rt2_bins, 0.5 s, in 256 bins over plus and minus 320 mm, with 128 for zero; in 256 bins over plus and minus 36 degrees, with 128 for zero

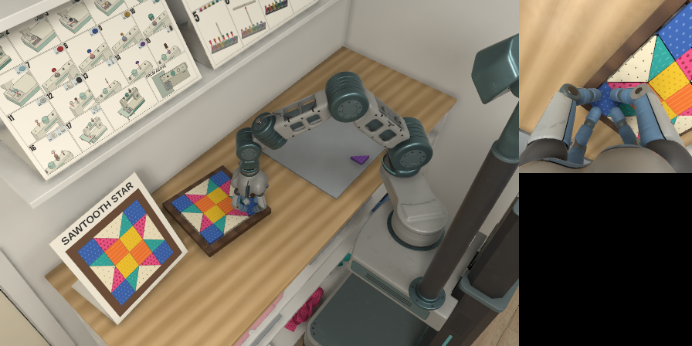R 504 199 48, 0 0 -100, 99 -15 0, 29, tips 0 -24 158, 24 0 158, 0 25 157, -24 0 158. Base. Camera -102 852 1229, 43 -49 -76, -76 -65 -1

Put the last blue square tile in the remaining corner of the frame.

0 128 128 128 128 128 128 197 128 125 129 132 128 129 128 131 129 124 128 129 128 128 128
